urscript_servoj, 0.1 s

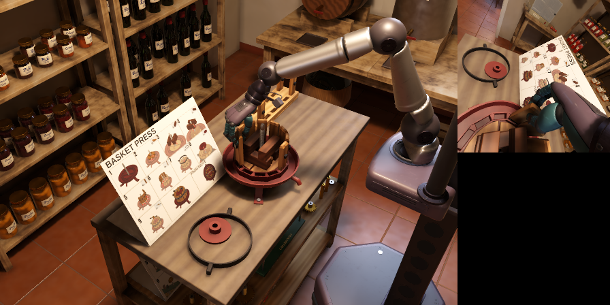R joints -35 29 -9 87 39 39 -60, 525 336 193, -1 -2 -100, 47 88 -2, 9, tips 15 36 123, 23 61 124, 6 60 125, -10 42 56, -22 42 51. Torso joints 696. Base. Camera -141 1279 1119, 46 -61 -65, -80 -60 0
servoj([-0.6044, 0.5085, -0.1502, 1.5241, 0.6829, 0.6783, -1.0421])
rq_move(230)
set_thumb([0.015, 0.036, 0.123])
set_index([0.023, 0.061, 0.124])
set_middle([0.006, 0.060, 0.125])
set_ring([-0.010, 0.042, 0.056])
set_little([-0.022, 0.042, 0.051])
set_torso([0.696])
set_base([0.000, 0.000, 0.0000])

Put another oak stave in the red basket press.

servoj([-0.6008, 0.5117, -0.1464, 1.5264, 0.6869, 0.6723, -1.0482])
rq_move(255)
set_thumb([0.016, 0.049, 0.118])
set_index([0.022, 0.055, 0.123])
set_middle([0.005, 0.053, 0.122])
set_ring([-0.011, 0.042, 0.057])
set_little([-0.021, 0.041, 0.052])
set_base([0.000, 0.000, -0.0001])
